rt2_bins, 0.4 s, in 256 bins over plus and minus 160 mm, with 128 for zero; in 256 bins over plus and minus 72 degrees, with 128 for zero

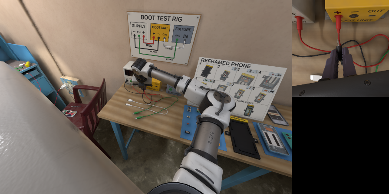R 706 423 79, 37 20 -91, 50 -87 2, 10. Base. Camera 236 50 549, 59 44 -68, 60 -80 0

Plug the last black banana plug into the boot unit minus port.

0 155 124 112 131 125 111 255 128 128 128
